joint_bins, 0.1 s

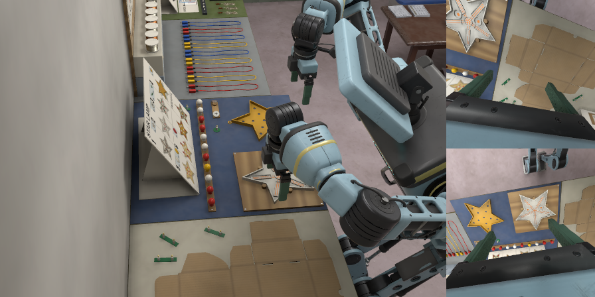R joints 27 131 39 124 139 -88 50, 336 -267 311, 0 0 -100, 0 100 0, 110. L joints 146 17 -89 90 -68 97 -106, 486 40 249, 0 0 -100, 0 100 0, 110. Torso joints 324. Base. Camera 815 955 1222, -15 -73 -67, -98 18 1

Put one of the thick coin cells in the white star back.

128 129 128 128 128 128 128 255 128 129 128 129 128 128 128 255 128 132 119 124
